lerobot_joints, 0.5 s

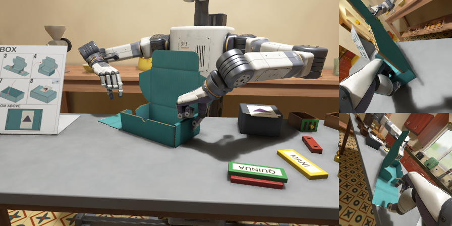R joints 64 62 -62 110 109 -51 -35, 509 -151 85, 10 29 -95, 30 90 31, 34, tips 15 13 125, 15 80 126, 6 44 74, -10 39 65, -21 38 59. L joints 82 47 -83 79 126 -73 -72, 564 187 42, -1 -12 -99, 13 98 -12, 0, tips 16 -37 123, 17 -55 124, 6 -45 63, -10 -43 56, -22 -42 51. Torso joints 578. Base. Camera 1151 444 287, -83 -46 -31, -49 87 1
{"right_j1.pos": 64.3, "right_j2.pos": 61.6, "right_j3.pos": -61.7, "right_j4.pos": 110.0, "right_j5.pos": 109.1, "right_j6.pos": -50.8, "right_j7.pos": -35.2, "right_grip.pos": 35, "right_thumb_x.pos": 14.7, "right_thumb_y.pos": 12.9, "right_thumb_z.pos": 124.6, "right_index_x.pos": 14.8, "right_index_y.pos": 80.3, "right_index_z.pos": 125.7, "right_middle_x.pos": 6.4, "right_middle_y.pos": 43.6, "right_middle_z.pos": 73.8, "right_ring_x.pos": -10.0, "right_ring_y.pos": 39.5, "right_ring_z.pos": 64.7, "right_little_x.pos": -21.0, "right_little_y.pos": 38.4, "right_little_z.pos": 58.6, "left_j1.pos": 82.0, "left_j2.pos": 47.5, "left_j3.pos": -83.5, "left_j4.pos": 79.4, "left_j5.pos": 125.9, "left_j6.pos": -73.0, "left_j7.pos": -72.3, "left_grip.pos": 0, "left_thumb_x.pos": 16.3, "left_thumb_y.pos": -37.4, "left_thumb_z.pos": 122.9, "left_index_x.pos": 16.7, "left_index_y.pos": -55.0, "left_index_z.pos": 123.8, "left_middle_x.pos": 6.3, "left_middle_y.pos": -45.3, "left_middle_z.pos": 62.7, "left_ring_x.pos": -10.0, "left_ring_y.pos": -42.8, "left_ring_z.pos": 56.0, "left_little_x.pos": -22.1, "left_little_y.pos": -42.0, "left_little_z.pos": 51.2, "t1.pos": 578.5, "forward.pos": 0.0, "left.pos": 0.0, "turn_left.pos": 0.0}

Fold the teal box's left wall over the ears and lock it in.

{"right_j1.pos": 58.9, "right_j2.pos": 68.3, "right_j3.pos": -59.1, "right_j4.pos": 106.6, "right_j5.pos": 121.0, "right_j6.pos": -52.2, "right_j7.pos": -51.2, "right_grip.pos": 35, "right_thumb_x.pos": 14.7, "right_thumb_y.pos": 12.5, "right_thumb_z.pos": 123.8, "right_index_x.pos": 14.7, "right_index_y.pos": 80.9, "right_index_z.pos": 125.6, "right_middle_x.pos": 6.5, "right_middle_y.pos": 43.6, "right_middle_z.pos": 73.7, "right_ring_x.pos": -10.0, "right_ring_y.pos": 40.5, "right_ring_z.pos": 65.7, "right_little_x.pos": -20.6, "right_little_y.pos": 38.4, "right_little_z.pos": 58.6, "left_j1.pos": 81.7, "left_j2.pos": 47.3, "left_j3.pos": -83.6, "left_j4.pos": 79.1, "left_j5.pos": 125.8, "left_j6.pos": -73.1, "left_j7.pos": -72.5, "left_grip.pos": 0, "left_thumb_x.pos": 20.7, "left_thumb_y.pos": -73.4, "left_thumb_z.pos": 102.7, "left_index_x.pos": 24.2, "left_index_y.pos": -21.5, "left_index_z.pos": 103.4, "left_middle_x.pos": 6.2, "left_middle_y.pos": -44.9, "left_middle_z.pos": 63.5, "left_ring_x.pos": -10.1, "left_ring_y.pos": -42.8, "left_ring_z.pos": 55.7, "left_little_x.pos": -21.8, "left_little_y.pos": -42.0, "left_little_z.pos": 51.3, "t1.pos": 579.3, "forward.pos": 0.0, "left.pos": 0.0, "turn_left.pos": 0.0}
